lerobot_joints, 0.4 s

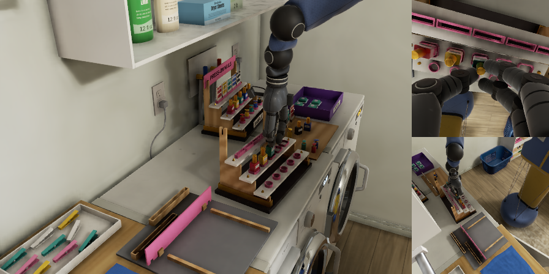R joints 114 28 -125 95 -66 16 -121, 835 -188 157, 3 -4 -100, 10 -99 4, 2, tips 0 -14 176, 15 14 178, -15 7 176. Torso joints 737. Camera 431 815 720, 48 -75 -46, -85 -53 -4
{"j1.pos": 113.5, "j2.pos": 27.6, "j3.pos": -125.4, "j4.pos": 95.0, "j5.pos": -65.8, "j6.pos": 15.8, "j7.pos": -121.2, "grip.pos": 1, "thumb_x.pos": 0.0, "thumb_y.pos": -13.9, "thumb_z.pos": 176.2, "index_x.pos": 15.2, "index_y.pos": 13.6, "index_z.pos": 177.8, "middle_x.pos": -15.2, "middle_y.pos": 7.5, "middle_z.pos": 176.3, "t1.pos": 737.4}

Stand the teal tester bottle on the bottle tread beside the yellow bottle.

{"j1.pos": 113.0, "j2.pos": 27.5, "j3.pos": -125.5, "j4.pos": 94.9, "j5.pos": -65.5, "j6.pos": 15.4, "j7.pos": -121.2, "grip.pos": 0, "thumb_x.pos": 0.0, "thumb_y.pos": -10.5, "thumb_z.pos": 175.0, "index_x.pos": 15.2, "index_y.pos": 7.1, "index_z.pos": 175.2, "middle_x.pos": -15.2, "middle_y.pos": 6.7, "middle_z.pos": 175.9, "t1.pos": 737.4}
